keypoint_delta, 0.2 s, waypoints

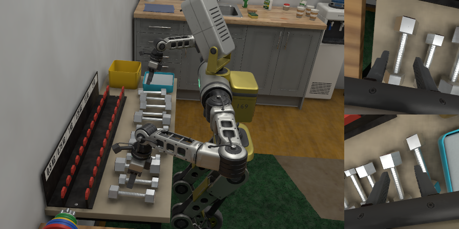R -80 830 1726, -24 96 -13, 11 16 98, 46. L -98 845 940, -24 97 2, 9 0 100, 46. Base. Camera 942, 3 52 86, 100 -5 0

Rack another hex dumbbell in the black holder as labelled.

R529511471499495490495500490 L500500500 B500500500
